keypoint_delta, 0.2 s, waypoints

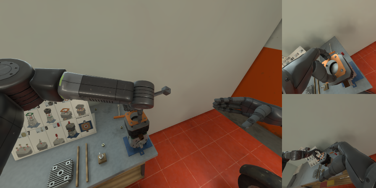R 302 269 252, -97 17 -14, -14 6 99, 96, tips 15 -12 123, 21 106 124, 4 106 125, -13 107 122, -28 104 102. L -24 387 349, 1 100 1, 41 1 -91, 64, tips 14 -6 125, 23 -84 126, 6 -87 125, -10 -43 56, -22 -42 51. Base. Camera 639, 0 61 79, 100 0 0

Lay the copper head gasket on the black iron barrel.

R500500500t500500500m500500500r500500500 L501502499494499514507500487t501483499i499506500m500508499r500500500l500500500 B500500500
